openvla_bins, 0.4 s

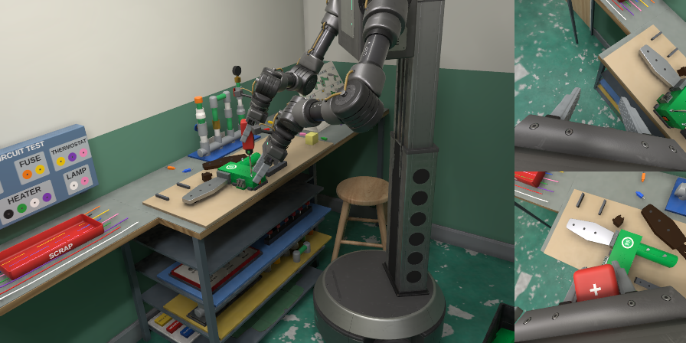R -47 -129 1675, -41 82 41, 6 -42 90, 42. L -1 8 1461, -51 79 34, -2 -41 91, 69. Base. Camera 797, -8 -91 -41

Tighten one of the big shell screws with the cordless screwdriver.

128 128 129 128 128 128 74 128 128 128 128 128 128 161 128 128 128
